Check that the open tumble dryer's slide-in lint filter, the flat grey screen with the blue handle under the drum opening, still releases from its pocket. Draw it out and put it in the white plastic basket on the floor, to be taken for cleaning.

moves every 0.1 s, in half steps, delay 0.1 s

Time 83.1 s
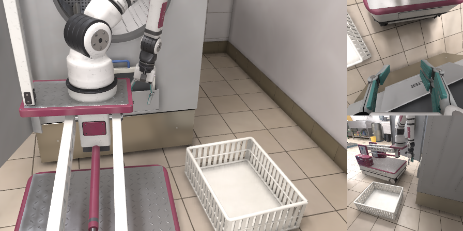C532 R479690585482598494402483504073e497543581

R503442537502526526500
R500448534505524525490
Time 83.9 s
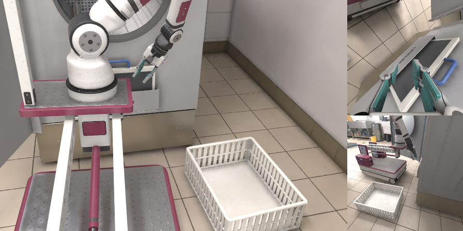C532 R480670598452587513420450532035e519540548

R500470519515520518500
R501472517515520518497
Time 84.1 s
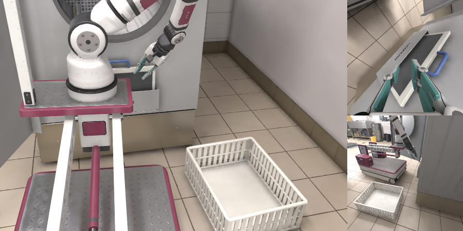C532 R480667601446581524428441537029e523543541

R502476513512518516500
R501482509509512511500
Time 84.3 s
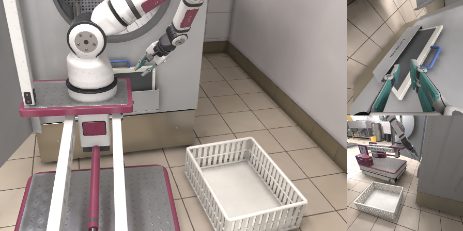C532 R480664603443576532434435538025e527546534

R499488504506508506500
R499492502
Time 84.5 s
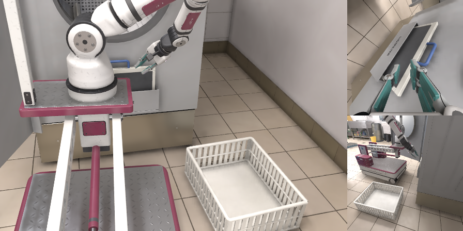C532 R480663604442573536438432539025e529548529

hold
hold
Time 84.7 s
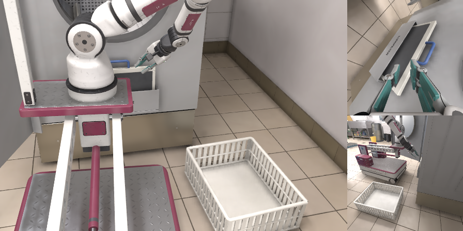C532 R480662604442573537439431539025e530549528

R499498497
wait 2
R497496497
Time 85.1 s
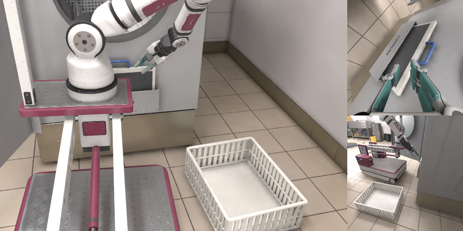C532 R480662604442573537439431539025e530549528

hold
hold
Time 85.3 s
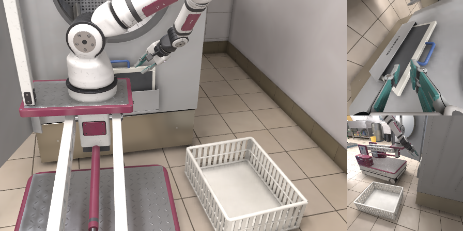C532 R480662604442573537439431539025e530549528

R497496501
R489502513500498500500
R481510527
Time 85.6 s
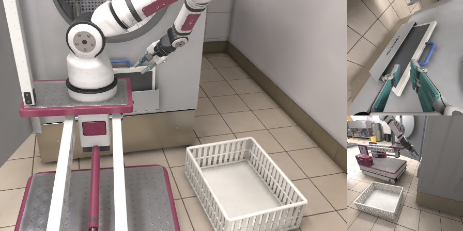C532 R480662604442573537439431539025e530549528

R474516534500496500500
R476516534
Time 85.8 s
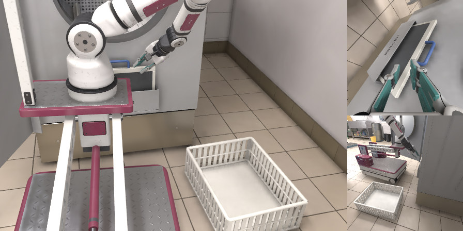C532 R478664607442573537439431539025e530551532

R486518525
R492520512
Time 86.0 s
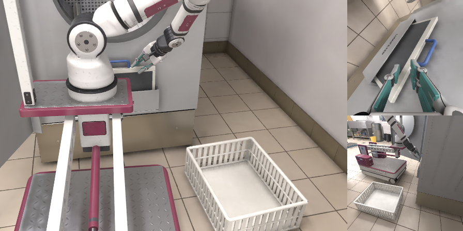C532 R475666611441573536438431538025e530553537

R496516505
R500510500
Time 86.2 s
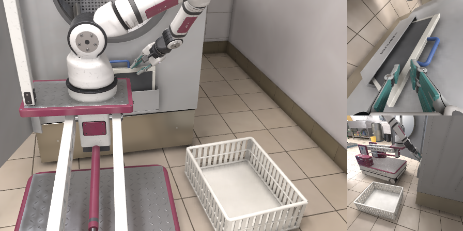C532 R474669612441573536438431538025e531556539

R501504490
R503504484
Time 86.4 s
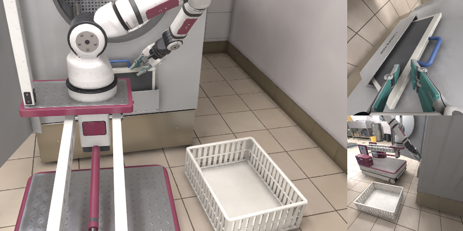C532 R474669613441572536438431537026e532557539

R505504478498500499500
R505504477
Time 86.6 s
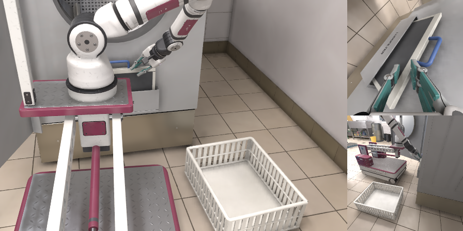C532 R475669611441572537438431537026e532557538

R505502477
R505498478
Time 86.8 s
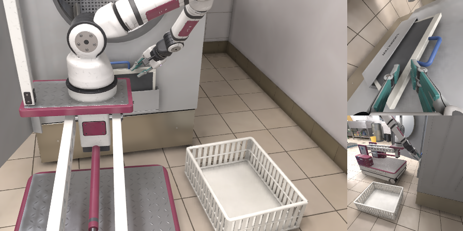C532 R475669609441572537439430537026e533557535

R504486482496502499500
R504472487496504501500
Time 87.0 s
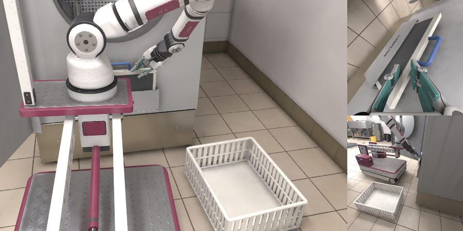C532 R476669607441572537438430537026e533557534

R503466490492508504500
R501468490487512506500
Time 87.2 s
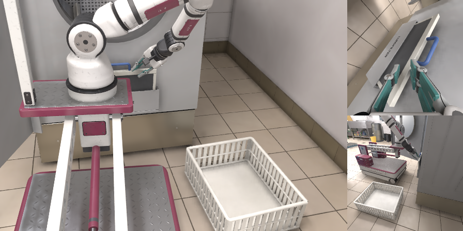C532 R476667606441572536439431539025e532554532

R497472491485516508500
R492474491487516508500
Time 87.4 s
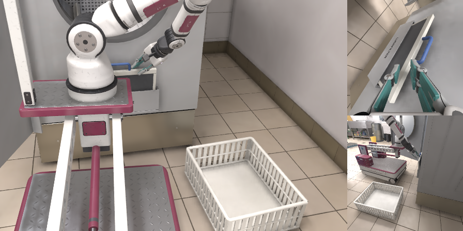C532 R477665605441572536442431543025e530550531

R485476493487516508500
R479478493485518508500
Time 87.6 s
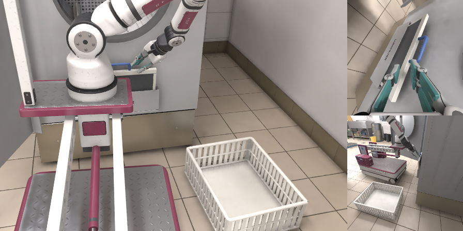C532 R476662604441573536447432550025e528547531

R472482495485518508500
R470484497487516508500
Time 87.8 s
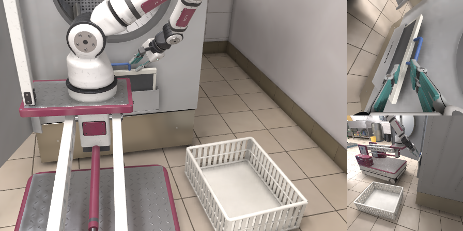C532 R474659603441573536454434559025e526544531

R469482498487516508500
R469480498487516508500
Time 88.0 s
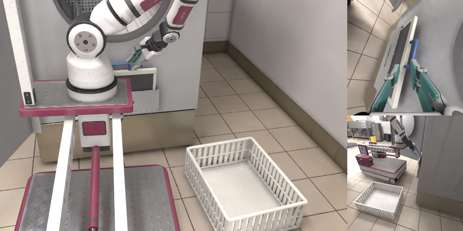C532 R471658603441573536460436565025e525543532

R472482497487516508500
R472484497487516508500
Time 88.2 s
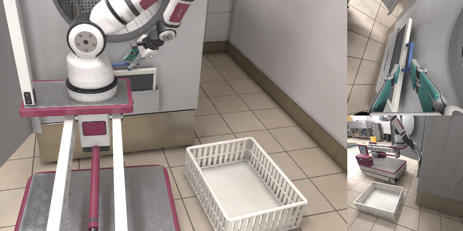C532 R467656603441573536466438571025e523541533

R475486498489514507500
R482488498492510506500
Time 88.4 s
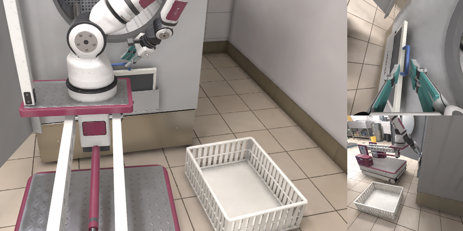C532 R464655603441573536472441576025e522539534

R490492497
hold
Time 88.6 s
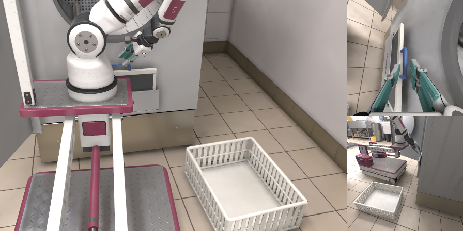C532 R462654603441573536477443579025e521539535

hold
hold
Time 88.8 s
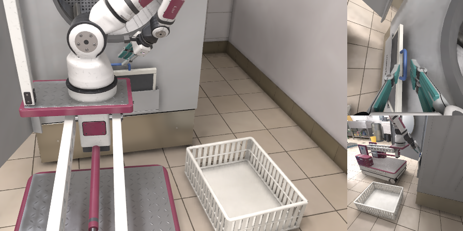C532 R462654603441573535477443579025e521538535

hold
R502496501
R502494501
hold
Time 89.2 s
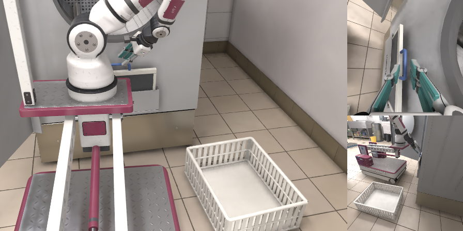C532 R462654603441572536477443579025e521538535

hold
hold
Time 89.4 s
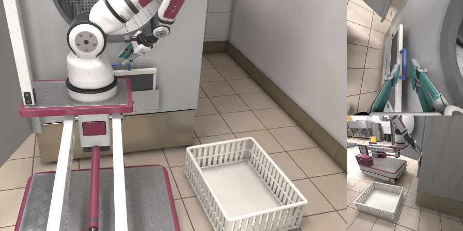C532 R462654603441572535477443579025e521538535

R492508504
R484518510
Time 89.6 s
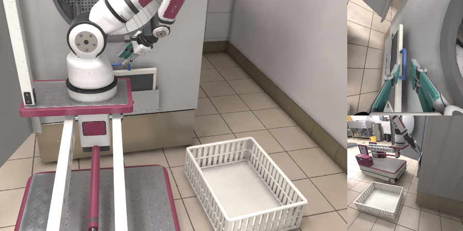C532 R462654603441572536477443579025e521538535

R479522512
R482520511
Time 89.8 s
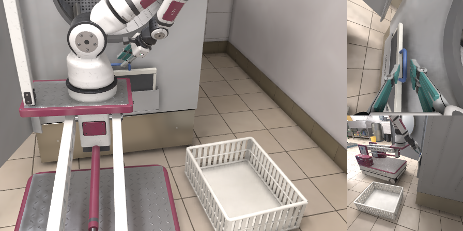C532 R460657605441572535477443579025e523541537

R485516508
R486512506
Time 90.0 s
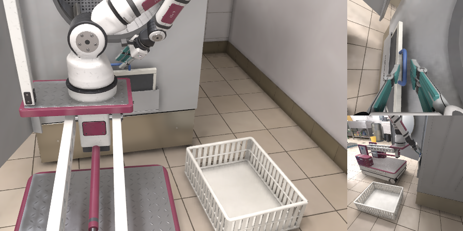C532 R458659606441572535477443579025e524544539

hold
hold
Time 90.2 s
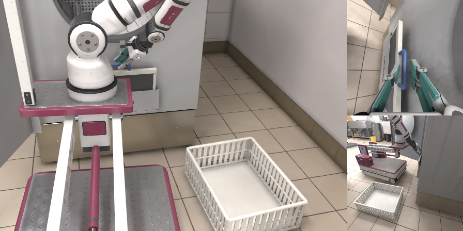C532 R457660606441572535477443579025e526547541

hold
R498498499500502500475
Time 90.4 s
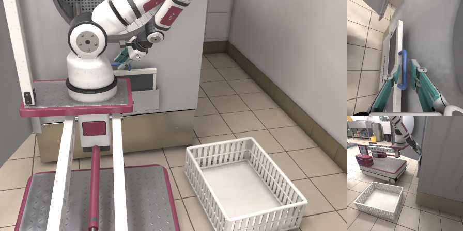C532 R457661607441572535477443579025e526547541

hold
hold
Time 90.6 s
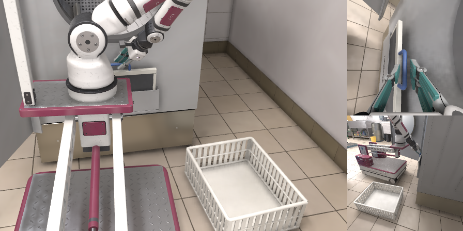C532 R457661607441572536478443579018e526547541

hold
hold
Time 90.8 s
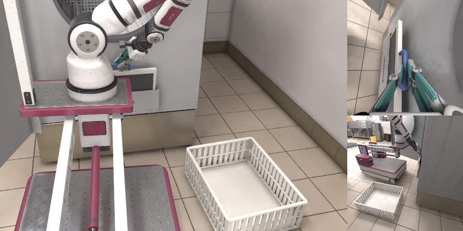C532 R457661607441572536478443579010e526548541

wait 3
R501476498
R501456496
